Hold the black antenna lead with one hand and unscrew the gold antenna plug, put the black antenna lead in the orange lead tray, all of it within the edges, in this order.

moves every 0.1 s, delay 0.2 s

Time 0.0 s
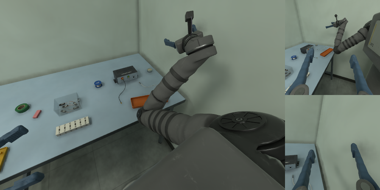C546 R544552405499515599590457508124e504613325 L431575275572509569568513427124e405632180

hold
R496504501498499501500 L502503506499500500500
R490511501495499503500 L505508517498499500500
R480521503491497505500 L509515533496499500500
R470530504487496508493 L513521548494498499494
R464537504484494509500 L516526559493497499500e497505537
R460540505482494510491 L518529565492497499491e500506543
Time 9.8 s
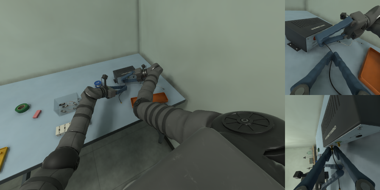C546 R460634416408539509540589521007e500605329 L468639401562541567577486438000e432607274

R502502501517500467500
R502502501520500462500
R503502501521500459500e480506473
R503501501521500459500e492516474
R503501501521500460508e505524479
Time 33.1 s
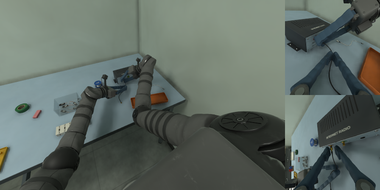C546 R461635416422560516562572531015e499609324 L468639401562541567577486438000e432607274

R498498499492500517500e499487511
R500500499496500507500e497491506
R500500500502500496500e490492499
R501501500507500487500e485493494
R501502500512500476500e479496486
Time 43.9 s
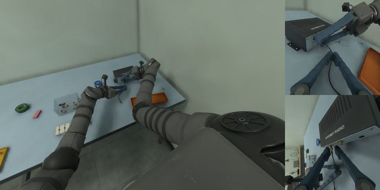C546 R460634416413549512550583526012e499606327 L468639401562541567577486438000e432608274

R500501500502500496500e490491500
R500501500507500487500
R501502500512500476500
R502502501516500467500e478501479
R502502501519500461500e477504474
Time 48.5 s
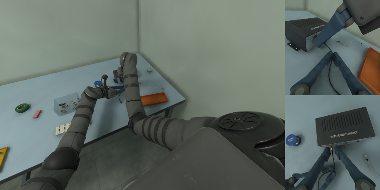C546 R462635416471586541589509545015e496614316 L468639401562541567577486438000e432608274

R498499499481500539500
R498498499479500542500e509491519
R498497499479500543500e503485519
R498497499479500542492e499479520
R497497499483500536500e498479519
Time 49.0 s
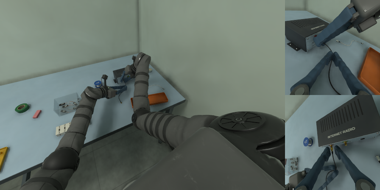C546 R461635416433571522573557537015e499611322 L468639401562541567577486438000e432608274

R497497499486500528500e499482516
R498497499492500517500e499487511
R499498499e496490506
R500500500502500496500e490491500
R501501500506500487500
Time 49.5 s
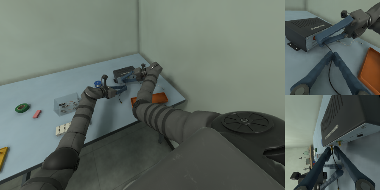C546 R460634415409540510542588522008e499605328 L468639401562541567577486438000e432608274

R501502500512500475497
R502502501517500467500
R503502501520500461500e477504474
R503502501521500459500e483510472
R503501501521499459500e494520473
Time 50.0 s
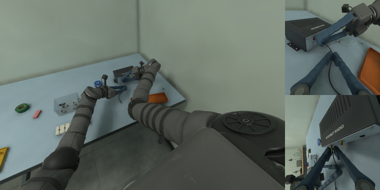C546 R460634415423561516563571532007e491603323 L468639401562541567577486438000e432608274

R503500501521499460508e506526478
R503500501518499466500e513526484
R502500501515499473500e515522490
R501500501509499484500e515516497
R499501500504499494500e514511502
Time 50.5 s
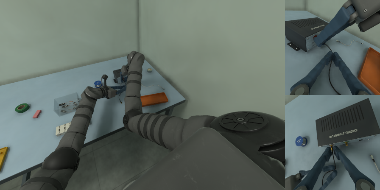C546 R462635416465586538588517544012e492611314 L468639401562541567577486438000e432608274

R499500500498500504500e516507508
R499500499493500514500e515504511
R499499499488500524500
R498499499483500533500e508494515
R498498499481500539500e507492517 L501500500
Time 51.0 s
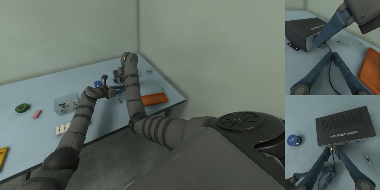C546 R461635416466586539588514545015e497614317 L468639401562541567577486438000e432608274

R498498499479500542500e508490518
R498497499479500543500e505486519
R498497499480500542491e501481520
R497497499483500536500e499480519
R497497499486500528500e500483516
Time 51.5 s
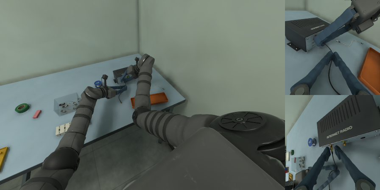C546 R461635416425564518566568533015e500610324 L468639401562541567577486438000e432608274

R498498499491500518500e501489511
hold
hold
hold
hold
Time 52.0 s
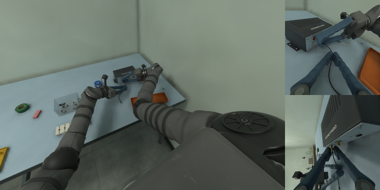C546 R460634415408539509540589521007e500605328 L468639401562541567577486438000e432608274

hold
hold
hold
R500501500503500493500e493497497
R501501500507500486500e487497493
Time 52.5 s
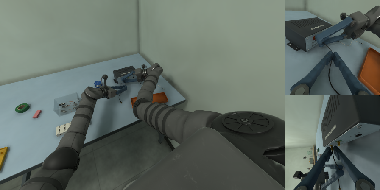C546 R460634415408539509540589521007e500605328 L468639401562541567577486438000e432608274

R501502500513500475500
R502502500517500467500
R502502501520499461500
R503502501521499459500e481507474
R503502501521499459500e492516474
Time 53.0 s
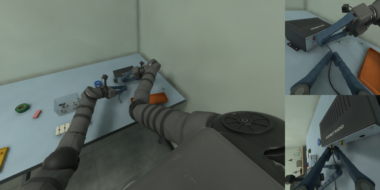C546 R460634415422561517563571532007e492605323 L468639401562541567577486438000e432608274

R503501501521500460508e505525478
R502501501518500466500e513526484
R502500501515500473500e516522491
R501500501509499484500e515515498
R500500500504499493500e513509503
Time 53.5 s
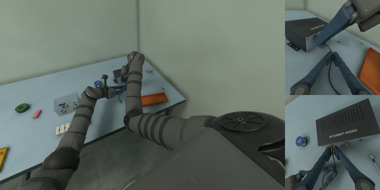C546 R461635416464585538588517544007e493612314 L468639401562541567577486438000e432608274

R499500500498499504500e511504506
R499501499493499513500
R499500499488500524500
R498499499483500533500
R497498499480500539500
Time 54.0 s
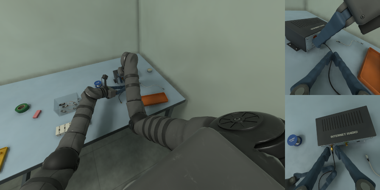C546 R461635416466586539588514545015e497614317 L468639401562541567577486438000e432608274

R498497499479500542500e509491519
R499497499479500543500e503485519
R498497499480500542491e498480520
R497497499483500536500e498479519
R497497499486500528500e499483516
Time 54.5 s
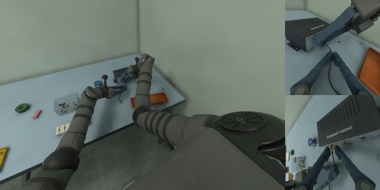C546 R461635416425564518566568533015e499610324 L468639401562541567577486438000e432608274

R498498499491500517500e500489510
hold
hold
hold
R500500500500500500500
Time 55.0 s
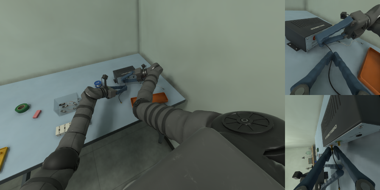C546 R460634415409539509541589521007e499605328 L468639401562541567577486438000e432608274

hold
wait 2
R500501500503500494500e492497497
R500501500507500486500
R501502500513500475500
R502502500517500467500
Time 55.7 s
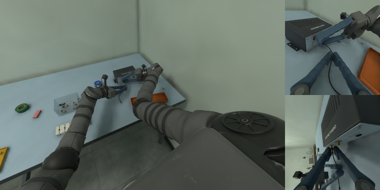C546 R460634415410542510543588522007e498604328 L468639401562541567577486438000e432608274

R502502501520500461500
R503502501521500459500e479506472
R503502501521500458500e491516473
R503501501521499460508e504525477
R502501501518499465500e512526484
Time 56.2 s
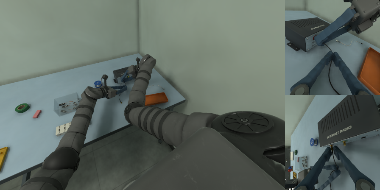C546 R461635416438575524577551539007e489606318 L468639401562541567577486438000e432608274

R502501501515499473500e515522490
R501500501509499484500e514516497
R500500500504499494500e514511502
R499500500498499504500e516507508
R499500499493500513500e515504511
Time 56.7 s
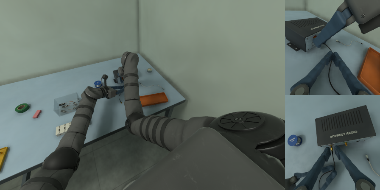C546 R462635416472586542589507545015e494614314 L468639401562541567577486438000e432608274

R499500499488500524500
R498499499483500533500e508494515
R497498499481500539500e507492517
R498498499479500542500e508490518
R498497499479500542500e505486519
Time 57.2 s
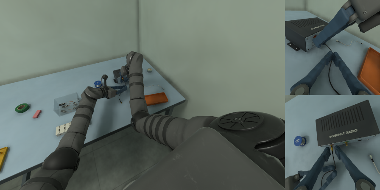C546 R461635416451581531584534542015e498613319 L468639401562541567577486438000e432608274

R498497499479500542491e501482520
R497496499483500536500e499480519
R497497499486500529500e499483516
Re498487511
hold
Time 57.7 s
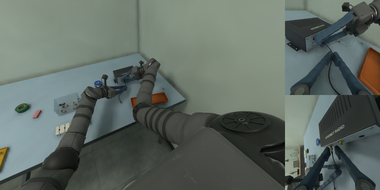C546 R460634415413549512550583526015e499607327 L468639401562541567577486438000e432608274

R500500500502500496500e490491500
R501501500506500487500
R501502500512500476500
R502502501517500467500 L500500499
R502502501520500461500e477504474
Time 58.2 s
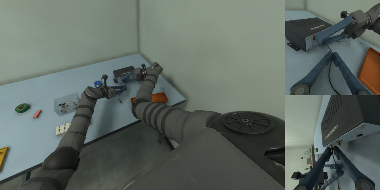C546 R460634415412546511548585524007e496604327 L468639401562541567577486438000e432608274

R503502501521500459500e483511472
R503501501521500458500e495520474
R503501501521499460508e506526478
R503500501518499465500e513526485
R502500501515499473500e516522491
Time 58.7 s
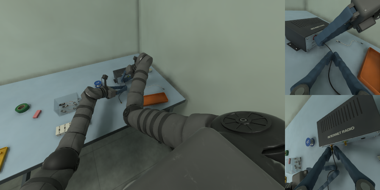C546 R461635416448580529582539541007e490608316 L468639401562541567577486438000e432608274

R501500501509499484500e515515497
R499501500504499494500e513510501
R499500500498500504500e510504505
R499500499493500513500
R498499499488500524500
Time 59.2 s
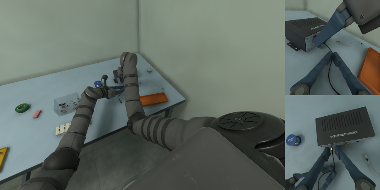C546 R462635416472586542589506545015e496614315 L468639401562541567577486438000e432608274

R498499499484500533500
R498499499481500539500
R498498499479500542500e510491519
R499497499479500543500e503484520
R498497499479500542491e499479521
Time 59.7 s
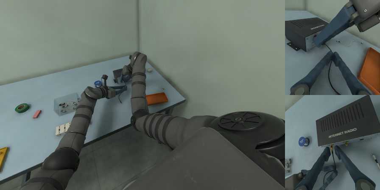C546 R461635416442577526579546540015e499613321 L468639401562541567577486438000e432608274

R497496498483500536500e498479519
R497497498486500528500e500483516
R498498499492500518500e501489511
hold
hold
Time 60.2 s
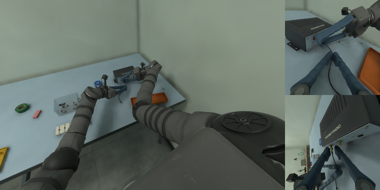C546 R460634415410543510545587523008e499606328 L468639401562541567577486438000e432608274

R500500500499500500500
hold
hold
hold
hold
